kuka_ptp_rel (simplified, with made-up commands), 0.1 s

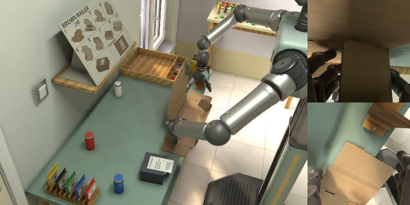R joints 76 44 -109 96 -62 -12 -73, 476 -254 856, 0 1 -100, -83 -55 0, 126, tips 0 -76 145, 23 74 147, 0 74 146, -23 74 147. L joints 47 44 -90 80 -20 22 -53, 507 77 835, 14 -82 -56, 99 16 1, 56, tips 0 48 145, 23 -47 145, 0 -26 146, -23 -26 146. Torso joints 863. Base. Camera 242 1343 2023, 24 -74 -63, -94 -34 4

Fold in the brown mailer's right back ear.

R: PTP_REL {A1 0.01, A2 -0.26, A3 -0.08, A4 0.85, A5 0.23, A6 -0.36, A7 -1.63}
L: PTP_REL {A1 -0.01, A2 0.04, A3 0.00, A4 0.16, A5 0.01, A6 -0.14, A7 0.01}
L: GRIP(53.6)
